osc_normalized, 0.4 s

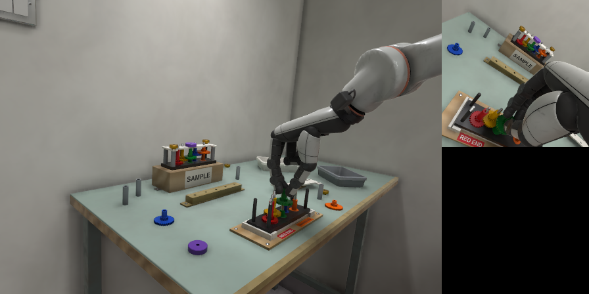R 454 274 891, 9 5 -100, 84 54 10, 1, tips 21 55 176, 33 76 178, 9 78 178, -14 58 87, -30 57 78. Base. Camera -83 515 1065, 97 -16 -17, -15 -99 7

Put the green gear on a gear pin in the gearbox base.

[-0.003, 0.002, -0.059, 0.000, 0.000, 0.000, 1.00, 0.000, 0.000, 0.000, 0.000, 0.000, 0.000, 0.000, 0.000, 0.000, 0.000, 0.000, 0.000, 0.000, 0.000, 0.000, 0.000, 0.000, 0.000]
